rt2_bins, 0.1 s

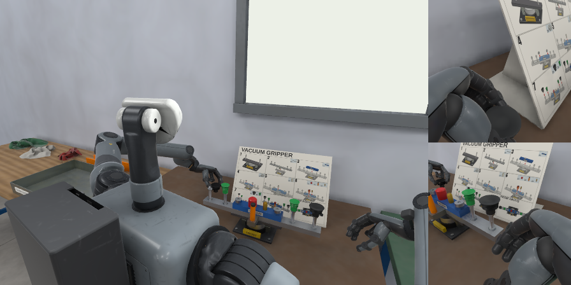R 474 -375 163, -30 53 -79, 87 50 1, 33, tips 16 22 123, 26 71 125, 6 71 124, -13 40 66. L 615 235 83, -14 -58 -80, -97 26 -2, 37, tips 17 -19 123, 26 -74 125, 6 -71 124, -13 -42 57. Base. Camera -212 -370 648, 76 56 -31, 59 -81 -1

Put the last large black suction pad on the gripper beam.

0 128 128 128 128 128 128 169 128 128 128 128 128 128 128 128 128 128 128 128 121 125 143 128 128 128 197 128 127 128 128 128 128 128 128 128 128 128 128 128 128 128
